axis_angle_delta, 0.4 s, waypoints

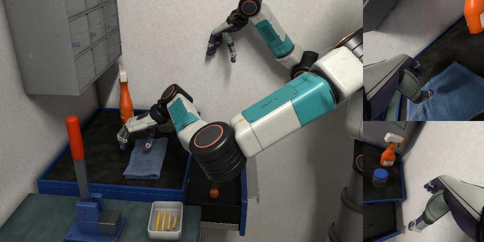R 565 9 414, 0 0 -100, 100 0 0, 93, tips 15 -10 122, 21 103 119, 4 105 123, -13 105 119, -28 101 98. L 572 402 200, 14 13 -98, -74 -64 -19, 50, tips 15 -15 122, 21 -80 123, 4 -80 123, -13 -80 120, -28 -81 106. Camera -232 933 765, 66 -60 -45, -68 -73 -2

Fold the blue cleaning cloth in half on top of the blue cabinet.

right position: 0.0 0.0 0.0
left position: -2.9 1.7 1.3; rotation: -0.68 0.73 0.11 6.7; gripper: 5.0; thumb: 0.0 0.0 0.0; index: 0.0 0.1 -0.1; middle: 0.0 0.0 0.1; ring: 0.0 -0.1 0.0; little: 0.0 0.0 0.0
